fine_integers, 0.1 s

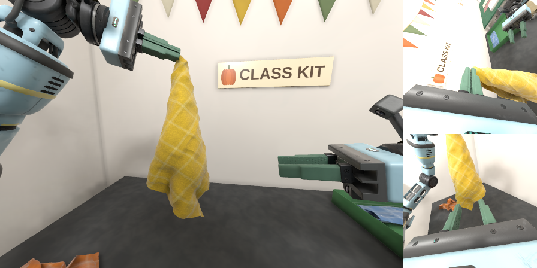R 517 -103 281, 34 93 -17, 94 -34 0, 40. L 566 120 503, 46 -86 -22, -28 10 -95, 1. Base. Head 9 9. Camera 263 14 374, 98 15 -15, 15 -99 0
51678,-10349,28077,-16116,-11292,-13504,4022,56580,12011,50255,-7887,21884,-18326,97,0,0,0,1506,1502

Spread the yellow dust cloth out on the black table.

51676,-10357,28078,-16117,-11292,-13505,4022,56729,11903,50263,-10264,21323,-18601,0,2,-13,0,1507,1508
